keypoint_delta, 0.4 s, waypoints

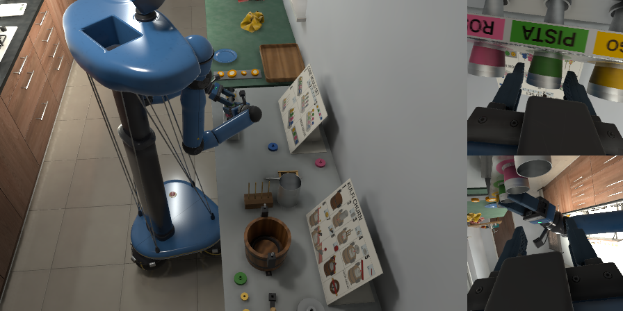R -14 1391 1558, -49 47 74, -83 0 -55, 58. L -12 1482 1718, 87 47 -17, 19 0 98, 58. Base. Camera 1587, 0 75 66, 100 0 0

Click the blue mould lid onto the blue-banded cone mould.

R502499502509501504493504492 L497494500500500500500500500 B500500500
